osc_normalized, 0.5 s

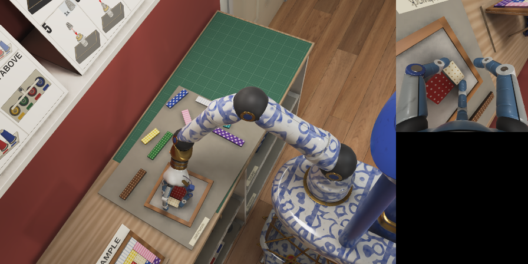R 516 286 42, -5 64 -77, 86 42 29, 54, tips 0 -35 146, 29 17 146, -30 19 146. Base. Camera 60 632 1447, 31 -39 -86, -87 -49 -9

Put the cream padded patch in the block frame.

[-0.002, -0.002, -0.034, 0.000, 0.000, 0.000, 0.28, 0.000, 0.000, 0.000, 0.000, 0.000, 0.000, 0.000, 0.000, 0.000, 0.000, 0.000, 0.000]
